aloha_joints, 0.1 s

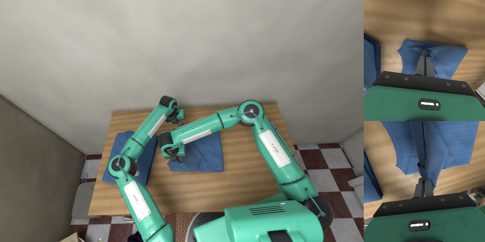R joints 108 -4 -104 87 -67 87 104, 480 117 147, -8 -18 -98, -29 -94 19, 4. L joints 93 19 -89 71 -79 87 33, 689 50 145, -7 -18 -98, -31 -93 19, 3. Torso joints 547. Base. Camera 130 149 1049, 53 -11 -84, -32 -94 -8
[1.626, 0.339, -1.550, 1.242, -1.376, 1.524, 0.581, 0.03, 1.894, -0.061, -1.810, 1.525, -1.167, 1.525, 1.807, 0.04, 0.547, 0.000, 0.000, 0.000]

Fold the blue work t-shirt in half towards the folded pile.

[1.593, 0.380, -1.552, 1.234, -1.384, 1.499, 0.535, 0.01, 1.857, -0.133, -1.834, 1.434, -1.188, 1.519, 1.789, 0.02, 0.547, 0.000, 0.000, 0.001]
